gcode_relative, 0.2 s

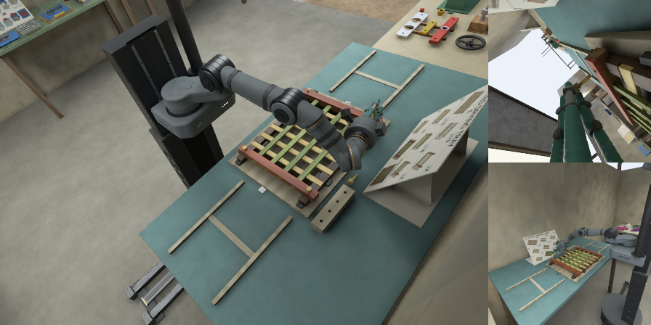R 597 442 109, -22 96 -15, 5 -14 -99, 21. Base. Camera 895 -349 869, -53 33 -78, 70 69 -18

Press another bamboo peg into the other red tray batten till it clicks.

G91 G1 X1.3 Y-1.1 Z-4.1 A0.7 B0.1 C0.0 S12.9
